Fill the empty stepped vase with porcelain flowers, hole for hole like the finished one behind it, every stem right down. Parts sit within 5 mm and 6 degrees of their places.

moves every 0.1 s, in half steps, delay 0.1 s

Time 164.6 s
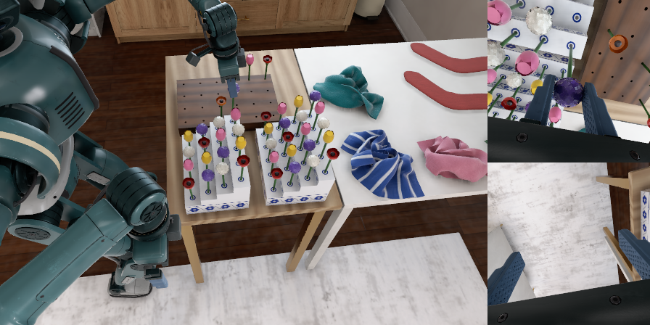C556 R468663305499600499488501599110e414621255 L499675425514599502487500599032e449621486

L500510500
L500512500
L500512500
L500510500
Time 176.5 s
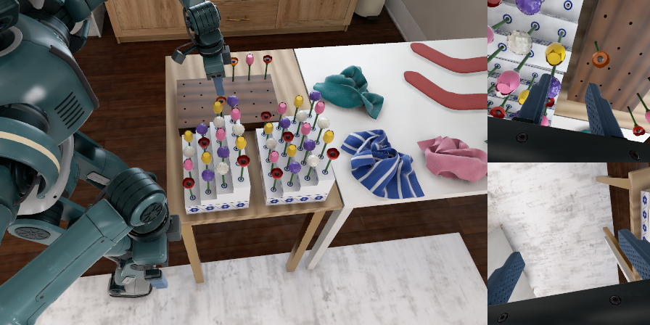C556 R468663305499600499488500599110e414621255 L490676431514599502485500599040e444622493

L529508598500498500500
L530514597500498500500
L532516596500496500500
L533518598
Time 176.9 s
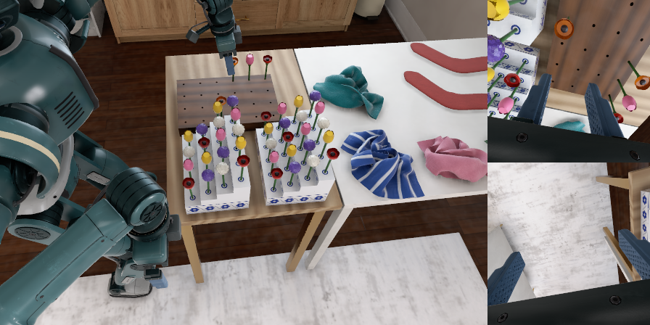C556 R468663305499600499488500599110e414621255 L497678453514599502483501598040e435623502

L535520597
L536520594500498500500
L537522593500496500500
L537528589502496499500
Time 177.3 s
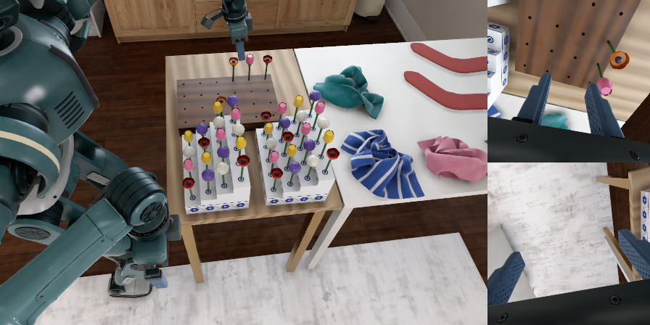C556 R468663305499600499488500599110e414621255 L504682474514599502481501598040e430627507

L535536585
L529544568502498499500
L521550550500496500500
L512546528e506508495
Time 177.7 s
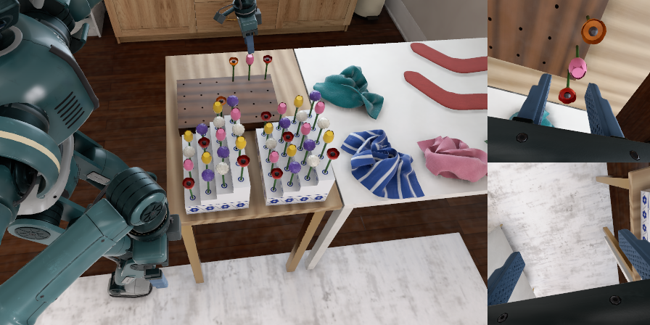C556 R468663305499600499488500599110e414621255 L511691491514599502479501598040e430631507

L505532509e505506497
L501516502
hold
hold
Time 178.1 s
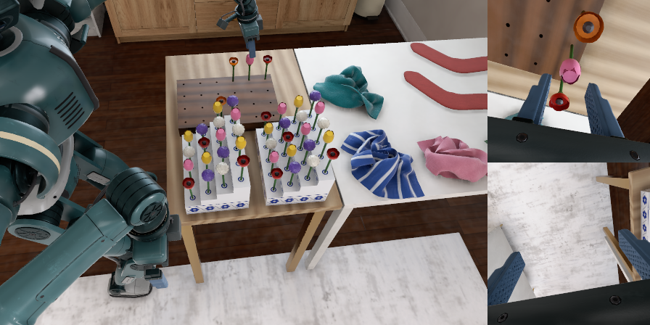C556 R468663305499600499488501599110e414621255 L512696493514599502478501598040e431633506

hold
L499524498
L499548498
L500554500
L500544500
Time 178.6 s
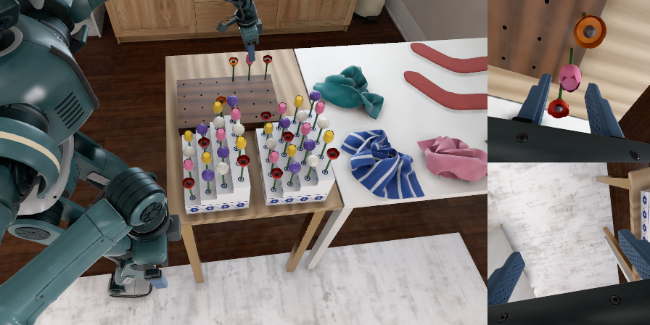C556 R468663305499600499488501599110e414621255 L512701493514599502478501598040e432635506

L500524500
hold
hold
L499500498500500500479
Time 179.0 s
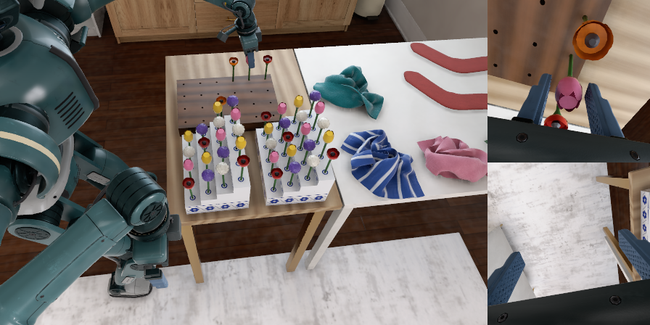C556 R468663305499600499488501599110e414621255 L512707493514599503478501598040e432638505

hold
L500500500
hold
hold
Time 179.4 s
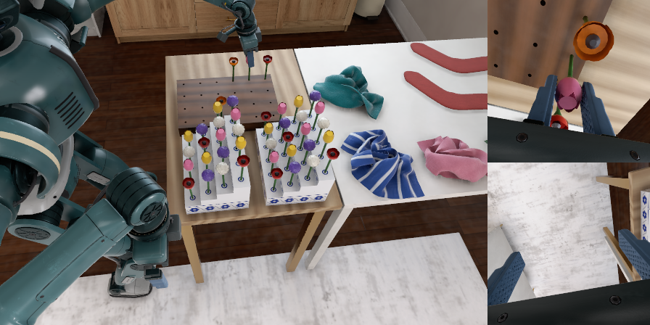C556 R468663305499600499488501599110e414621255 L512707493514599503478500598028e432638505

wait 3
L500484500
L500468500
L500460500
L500462500
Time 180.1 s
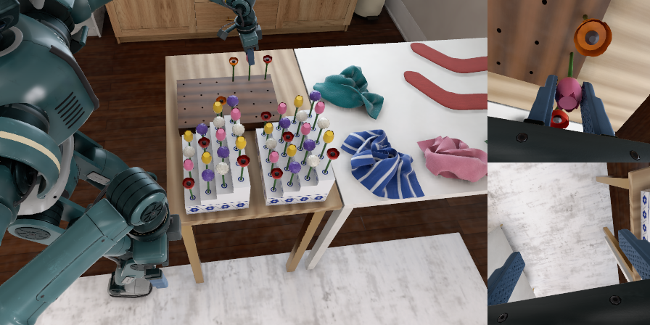C556 R468663305499600499488501599110e414621255 L512704493514599503478501598028e432636506

L500462500
L498460501
L492460493
L484458479500502500500
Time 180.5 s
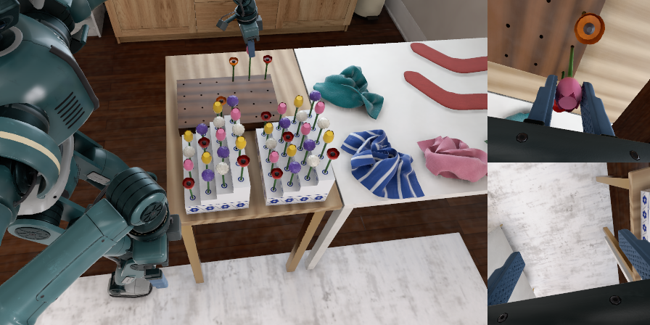C556 R468663305499600499488501599110e414621255 L512696493514599503478501598027e431633506

L465458455
L450456434500504500500
L440458423e476478515
L436462421e482478509
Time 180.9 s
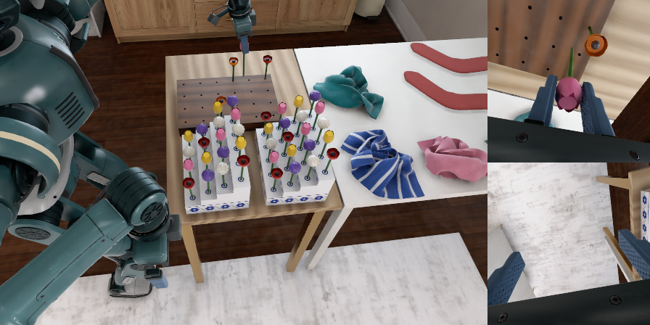C556 R468663305499600499488501599110e414621255 L505686483514599503480500598027e427629509

L437466418500502500500e488478504
L435468419e494484501
L437468418499502503500
L438470415
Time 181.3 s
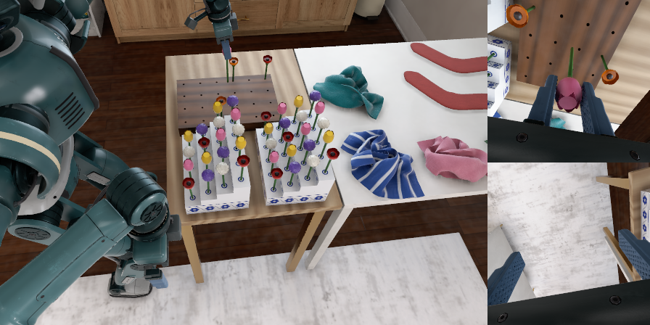C556 R468663305499600499488501599110e414621255 L491678466515599503481500598027e424625511

L439472410498502501500
L444478410498504501500
L450486404
L462496400500504500500e555480453
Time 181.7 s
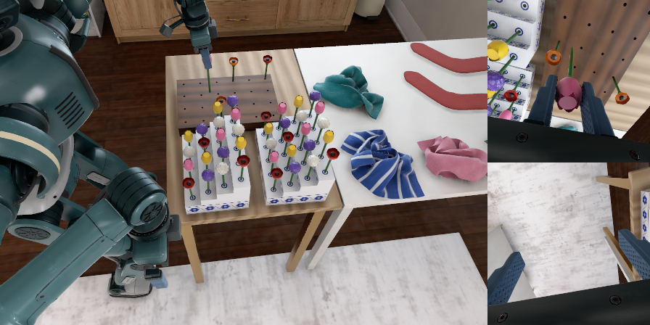C556 R468663305499600499488501599110e414621255 L478672447514599502483500598027e428622508

L482516405e560486446
L504536417498504501500e559500444
L512554437
L513562455
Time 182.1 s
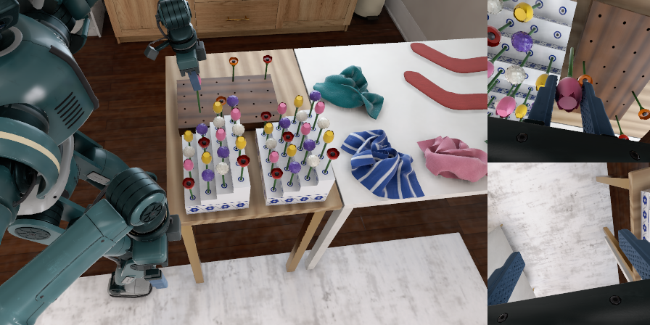C556 R468663305499600499488501599110e414621255 L474675427514599502485500599027e440619496

L508554476500502500500
L503536492
L500518500
L499506503
